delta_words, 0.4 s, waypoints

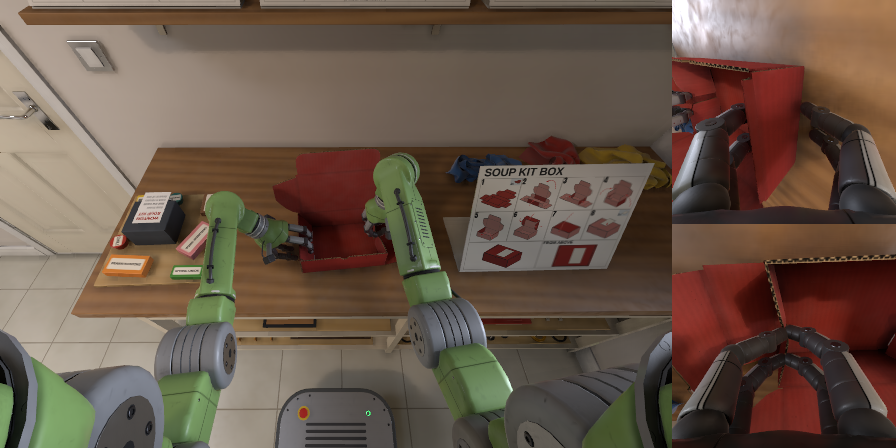R 118 674 461, -3 99 15, -99 -1 -10, 0, tips 17 -2 144, 18 8 147, -18 6 145, -18 -4 145. L -100 711 416, 58 81 9, -81 58 -8, 38, tips 19 25 147, 18 -29 148, -18 -29 147, -18 40 148. Base. Head 0 55. Camera 748, 0 82 58, 100 0 0

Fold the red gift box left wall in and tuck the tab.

R right 2 down 16 near 3 tipnear 1 tipright 1t501501500i500491496m500494499r500505499 L left 2 down 36 near 2 tipnear 1 cw 1 tipright 6 close 5t500494500i500499499m500499499r500489499 B500500501
